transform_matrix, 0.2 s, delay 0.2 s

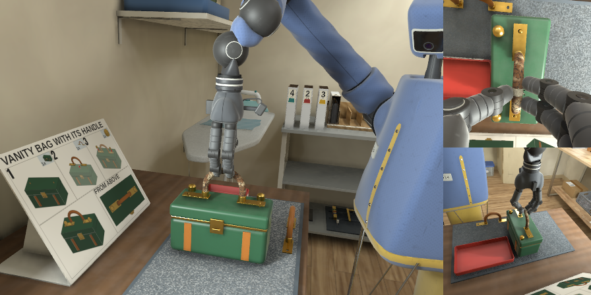R 574 247 223, 0 1 -100, 11 99 1, 9, tips 0 -16 176, 15 16 178, -15 16 178. Camera 497 1051 496, 10 -96 -27, -99 -12 5
matrix: -0.994 0.109 -0.004 0.574 0.109 0.994 0.008 0.247 0.005 0.008 -1.000 0.223; gripper: 0.009; thumb: 0.000 -0.016 0.176; index: 0.015 0.016 0.178; middle: -0.015 0.016 0.178

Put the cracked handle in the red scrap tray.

matrix: -0.994 0.109 -0.004 0.574 0.109 0.994 0.007 0.246 0.005 0.007 -1.000 0.241; gripper: 0.000; thumb: 0.000 -0.007 0.171; index: 0.015 0.008 0.175; middle: -0.015 0.007 0.175
